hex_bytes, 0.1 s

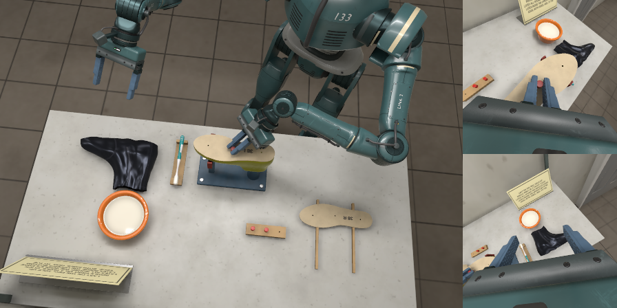R -272 946 556, -30 71 -64, -91 0 42, 90. L 49 1112 455, -63 69 -35, -48 -1 87, 12. Base. Camera 1346, 4 93 37, 100 -4 0

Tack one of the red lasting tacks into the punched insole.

8008008008008008002E3800800800800800800FF0800800800
